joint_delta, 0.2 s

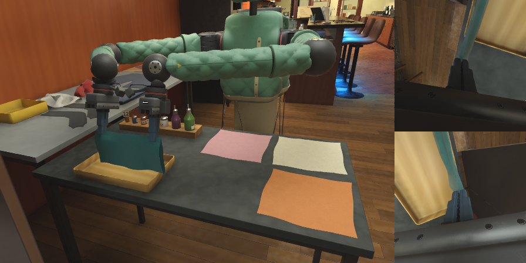R joints 90 51 -87 92 76 -78 -47, 919 -345 185, 33 -1 -95, 94 -1 33, 2. L joints 92 10 -91 76 74 -82 -23, 922 -147 185, 32 0 -95, -95 0 -32, 2. Torso joints 558. Base. Camera 1555 257 525, -85 -34 -41, -36 93 -5

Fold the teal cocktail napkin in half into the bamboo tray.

R496518509490487518474498 L510467487469486518508498 T493 B500500500
